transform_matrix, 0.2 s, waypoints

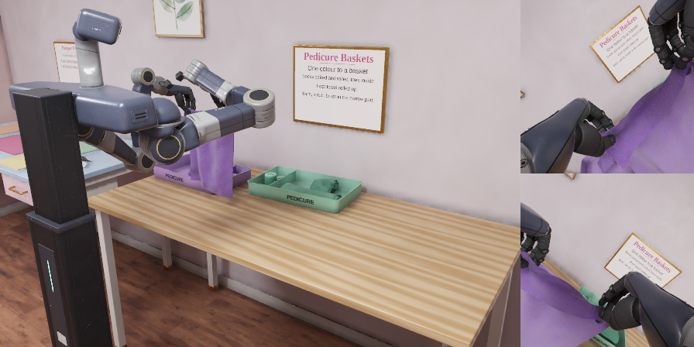R 564 -8 421, 36 9 -93, 92 12 37, 0, tips 15 38 125, 23 54 126, 4 53 126, -13 47 122, -28 49 110. L 568 175 389, 36 -8 -93, -92 14 -37, 2, tips 15 -38 124, 23 -54 126, 4 -55 126, -12 -47 121, -28 -49 110. Base. Camera -721 -1172 751, 75 58 -32, 61 -79 -2
right matrix: -0.142 0.922 0.361 0.564 0.989 0.117 0.089 -0.008 0.040 0.370 -0.928 0.421; gripper: 0.000; thumb: 0.015 0.038 0.125; index: 0.023 0.054 0.126; middle: 0.004 0.053 0.126; ring: -0.013 0.047 0.122; little: -0.028 0.049 0.110
left matrix: -0.164 -0.918 0.360 0.568 -0.986 0.143 -0.084 0.175 0.026 -0.369 -0.929 0.389; gripper: 0.002; thumb: 0.015 -0.038 0.124; index: 0.023 -0.054 0.126; middle: 0.004 -0.055 0.126; ring: -0.012 -0.047 0.121; little: -0.028 -0.049 0.110
base: 0.000 0.000 0.000

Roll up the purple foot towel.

right matrix: -0.140 0.922 0.362 0.566 0.990 0.118 0.082 -0.007 0.033 0.369 -0.929 0.420; thumb: 0.017 0.062 0.114; index: 0.020 0.039 0.120; middle: 0.005 0.045 0.122; little: -0.028 0.050 0.109
left matrix: -0.164 -0.919 0.360 0.569 -0.986 0.142 -0.087 0.178 0.028 -0.369 -0.929 0.387; gripper: 0.000; thumb: 0.018 -0.061 0.115; index: 0.020 -0.040 0.120; middle: 0.005 -0.046 0.122; ring: -0.012 -0.048 0.122; little: -0.028 -0.050 0.110
base: 0.000 -0.016 -0.001
